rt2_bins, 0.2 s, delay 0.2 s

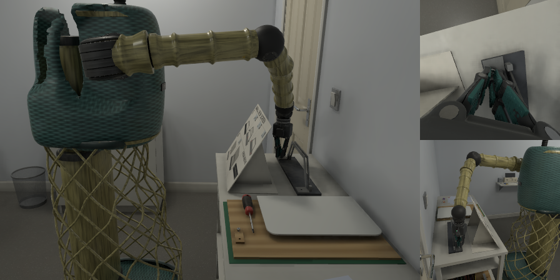R 692 278 40, 0 -1 -100, 92 -39 0, 10. Base. Camera 514 -1235 568, -10 95 -30, 99 11 1

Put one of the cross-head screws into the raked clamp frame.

0 128 128 127 128 128 128 255 128 128 128
